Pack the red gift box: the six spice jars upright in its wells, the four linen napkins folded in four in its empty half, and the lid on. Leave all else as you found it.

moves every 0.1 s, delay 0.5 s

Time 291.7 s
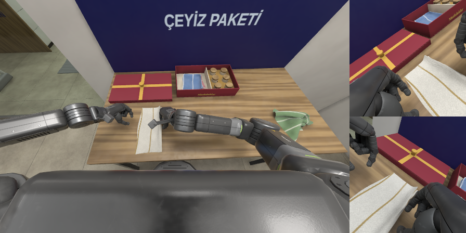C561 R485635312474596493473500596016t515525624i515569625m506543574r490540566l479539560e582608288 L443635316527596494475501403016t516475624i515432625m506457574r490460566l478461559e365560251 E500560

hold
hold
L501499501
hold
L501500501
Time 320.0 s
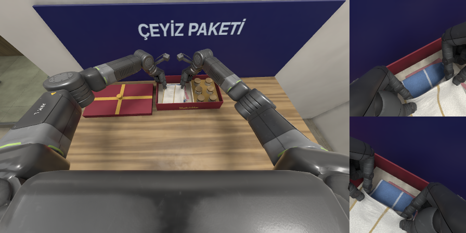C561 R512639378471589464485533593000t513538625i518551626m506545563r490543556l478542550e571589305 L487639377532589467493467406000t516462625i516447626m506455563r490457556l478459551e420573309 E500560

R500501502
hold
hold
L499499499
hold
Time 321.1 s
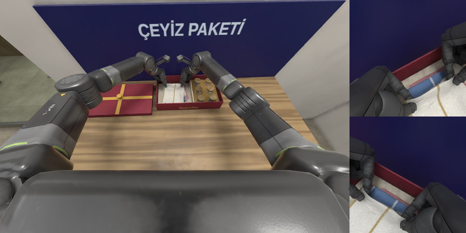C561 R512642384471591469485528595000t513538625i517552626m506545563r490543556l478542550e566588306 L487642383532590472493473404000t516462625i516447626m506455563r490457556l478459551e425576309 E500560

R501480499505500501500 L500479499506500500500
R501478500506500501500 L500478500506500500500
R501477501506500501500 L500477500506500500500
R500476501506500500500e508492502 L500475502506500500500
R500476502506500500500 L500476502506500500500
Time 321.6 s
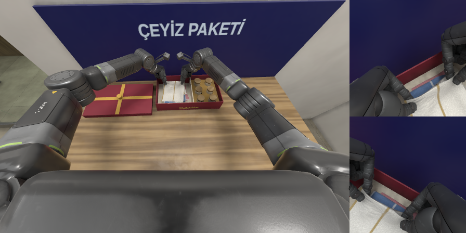C561 R512636385471592475486521597000t513538625i517552626m506545563r490543556l478542550e570588305 L487636383532592478494479402000t516462625i516447626m506455563r490457556l478459551e421572309 E500560

R500475503506500500500 L500476503506500501500
R500476503506500500500 L500477503506500501500e495488500
R500476503507500501500 L500476503507500500500
R500478503507500501500 L500478503507500500500
R500479504508500501500 L500479503507500500500
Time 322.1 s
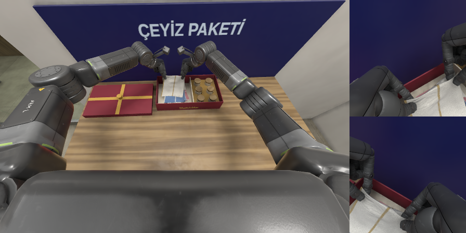C561 R512625386470594485486511598000t513538625i517552626m506545563r490543556l478542550e575587305 L487625385532594488494489401000t516462625i516447626m506455563r490457556l478459551e416568309 E500560

R500483503507500500500 L500482503507500500500
R501487502505500500500 L500486502505500500500
R500491501503500500500 L500491501503500500500
R500495501502500500500
L500499499501500500500
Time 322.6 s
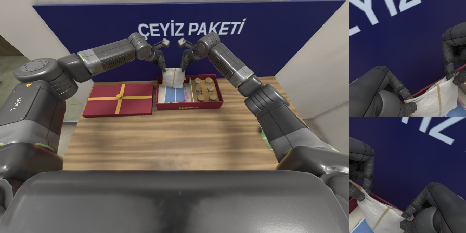C561 R512614388469595496486500599000t512537625i517551626m506545563r490543556l478542550e578584305 L487614387531595498494500400000t516462625i516447626m506455563r490457556l478459551e413562308 E500560

hold
hold
R501499498
hold
hold
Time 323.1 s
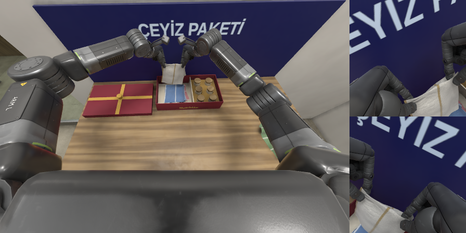C561 R512609390469595502486493599000t512537625i517551626m506545563r490543556l478542550e580583305 L487609389531595505494507400000t516462625i516447626m506455563r490457556l478459551e412561308 E500560

hold
R500499499
hold
hold
hold
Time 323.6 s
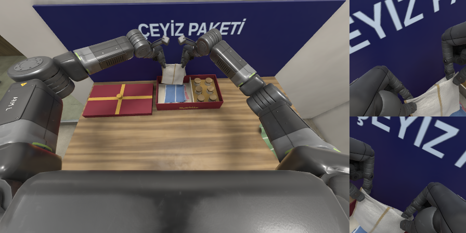C561 R512609390469595502486493599000t513537625i517551626m506545563r490543556l478542550e580584305 L487609389531595505494507400000t516462625i516447626m506455563r490457556l478459551e411561308 E500560

hold
hold
R501502498 L500502498
R501506496 L501506497
R502512494 L501511495
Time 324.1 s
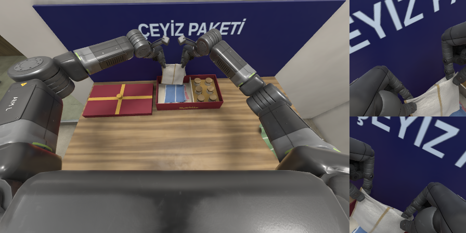C561 R512609390469595502486493599000t512537625i517551626m506545563r490543556l478542550e580584305 L487610389531595505494507400000t516462625i516447626m506455563r490457556l478459551e411561308 E500560

R502515493 L502514493
R502517491 L502516490
R502515489 L502516489e498506498
R502515487 L502515487
R502514485 L502514485
R502515484 L501515484
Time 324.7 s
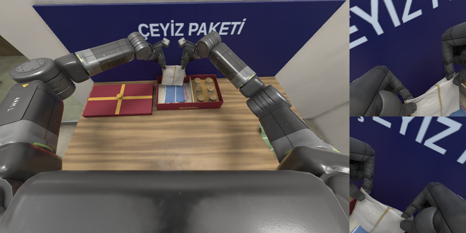C561 R512612389469595502486493599000t512537625i517551626m506545563r490543556l478542550e580585304 L487612388531595505494507400000t516462625i516447626m506455563r490457556l478459551e411562308 E500560

R502514484 L501515484
R502514485 L501514485
R502513486499500500500e507505493 L501513485499500500500
R501513486 L501512486
R502513486498500500500 L501513486498500500500
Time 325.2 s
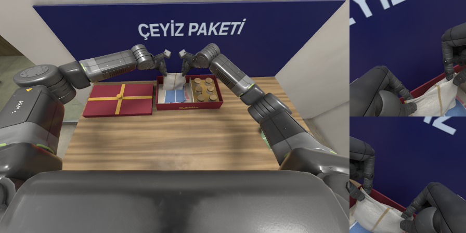C561 R513621384469595502486493599000t512537625i517551626m506545563r490543556l478542550e584591300 L488620383531595505494507400000t516462625i516447626m506455563r490457556l478459551e410566306 E500560

R501513485 L501514486
R501512486499499500500 L501512486
R501513486499499500500 L501512486499500500500
R501512487499500500500 L500512487
R501511488498500500500 L500511487498500500500
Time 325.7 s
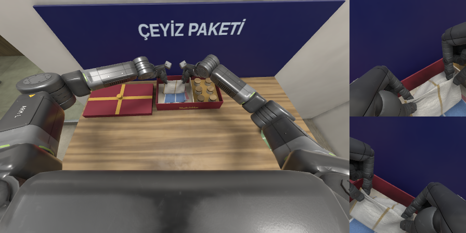C561 R514628377469595502486494599000t513537625i517551626m506545563r490543556l478542550e587595296 L488628376531595504494506400000t516462625i516447626m506455563r490457556l478459551e407571304 E500560

R500509489 L500510488
R501508489499500500500 L500508490e499501499
R501508489499500500500 L500508490499500500500e499501499
R501508490499500500500 L500507490
R501508490 L500508489498500500500
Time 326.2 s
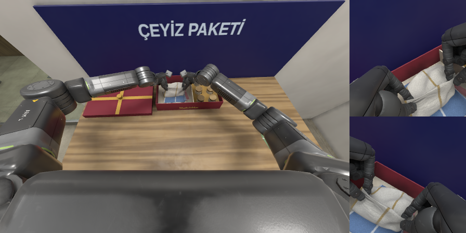C561 R514635370469595499485496599000t513537625i517551626m506545563r490543556l478542550e590599292 L489635369531595502494504400000t516462625i516447626m506455563r490457556l478459551e406575302 E500560

R500508490499500500500 L500508490
R500507490499500500500 L500507490
R500506491 L500507492499501500500
R500505493499500500500 L500504494
L500501497
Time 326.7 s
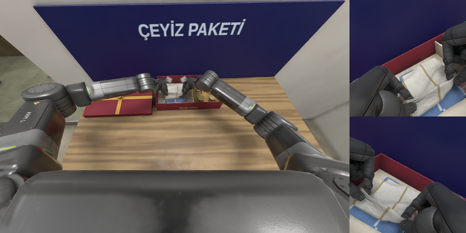C561 R514640365469595497485498599000t513537625i517551626m506545563r490543556l478542550e591601289 L489640364531595500494502400000t516462625i516447626m506455563r490457556l478459551e405577301 E500560

L500500498
hold
hold
hold
R500495500 L500495500
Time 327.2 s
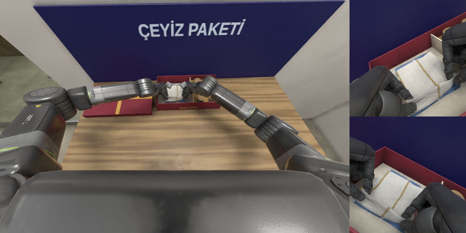C561 R514644361469595496485500599000t513537625i517551626m506545563r490543556l478542550e592603286 L489644360531595498493500400000t516462625i516447626m506455563r490457556l478459551e404579300 E500560

R500491502501500500500 L500491501501500500500
R500486504 L499486503
R500484504501500500500 L499483505501500500500
R499481505502500500500 L500481506502500500500
R500481505 L500482505
R500481506502500500500 L499482505
R500481506 L499481506502500500500
